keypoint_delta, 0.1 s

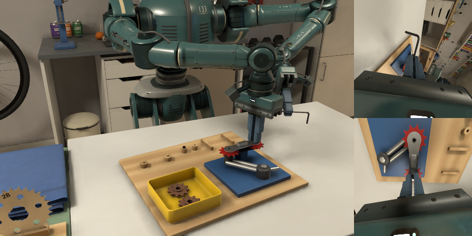R 199 382 733, 0 100 -1, -67 0 75, 7. L 308 344 814, -8 49 -87, -4 -87 -49, 3. Base. Camera 1271, 0 41 91, 100 1 0

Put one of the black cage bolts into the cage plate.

R500502501487501501513501499 L500500500501504502500497497 B500500500
